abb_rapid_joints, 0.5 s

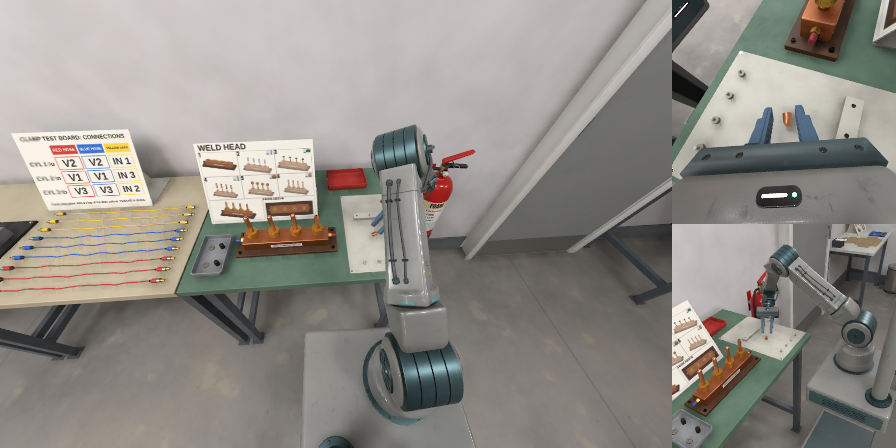R joints -5 52 -33 94 50 89 13, 514 -28 47, -32 63 -70, 89 45 0, 30. Torso joints 496. Base. Head -2 50. Camera 1 147 678, 65 -3 -76, -4 -100 0
MoveAbsJ [-4.7,51.9,-32.9,94.4,49.8,88.8,12.9], vmax, fine, tool0;
g_MoveTo 30.3;
Set_torso [496.2];
Set_base [0.0,0.0,0.0];
Set_head [-2.4,49.6];

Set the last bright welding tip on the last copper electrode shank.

MoveAbsJ [-4.2,55.1,-31.4,92.6,49.9,87.5,11.4], vmax, fine, tool0;
Set_base [0.0,0.1,0.0];
Set_head [-2.3,49.6];
